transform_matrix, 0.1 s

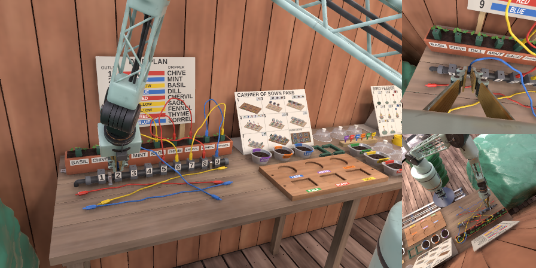R 516 -798 78, 0 -62 -79, -100 -1 1, 11. Base. Camera 593 164 602, -35 -85 -38, -93 36 6
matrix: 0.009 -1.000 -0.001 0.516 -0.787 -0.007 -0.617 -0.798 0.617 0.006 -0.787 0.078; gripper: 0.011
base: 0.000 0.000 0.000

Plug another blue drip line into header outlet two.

matrix: 0.009 -1.000 0.003 0.516 -0.785 -0.008 -0.619 -0.797 0.619 0.003 -0.785 0.079; gripper: 0.024
